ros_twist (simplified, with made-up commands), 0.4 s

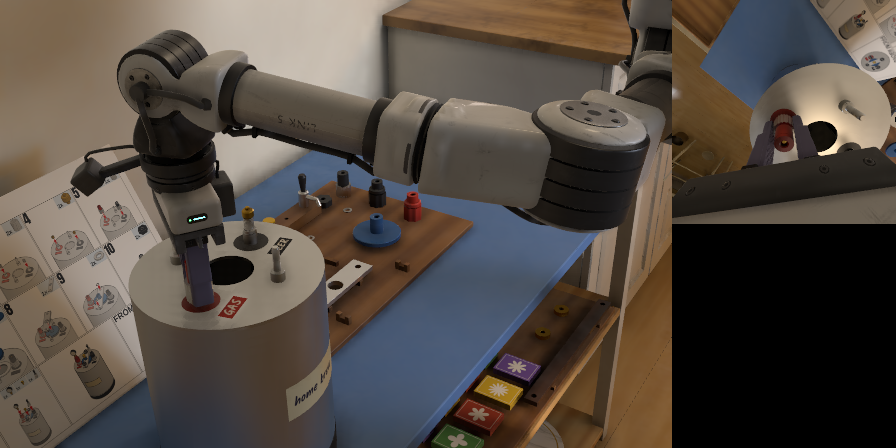R 654 393 282, 0 0 -100, 70 -72 0, 25. Base. Camera 215 1001 776, 36 -78 -51, -92 -39 -5

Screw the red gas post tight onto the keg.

twist: {linear: {x: 0.001, y: 0.000, z: -0.001}, angular: {x: 0.03, y: 0.00, z: -0.76}}
gripper: {position: 0.036}
cmd_vel: {linear: {x: 0.000, y: 0.000}, angular: {z: 0.000}}
